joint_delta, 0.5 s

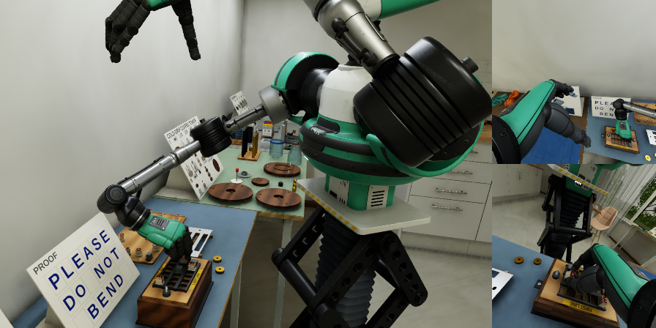R joints 59 21 -75 57 104 -107 -105, 375 -115 108, -33 -13 -93, -81 55 21, 3, tips 15 34 124, 16 59 126, 7 45 63, -11 42 56, -22 42 51. L joints 103 43 -56 105 83 -95 68, 453 84 595, 0 -35 -94, -100 0 0, 96, tips 15 12 123, 21 -106 124, 4 -106 125, -13 -107 122, -28 -104 102. Torso joints 347. Base. Camera 524 677 611, -34 -89 -31, -94 34 6

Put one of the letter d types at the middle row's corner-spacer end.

R481552518586485557490497t502513496i502489496m500500500r500500500l500500500 L501499499500500500501500 B500500500
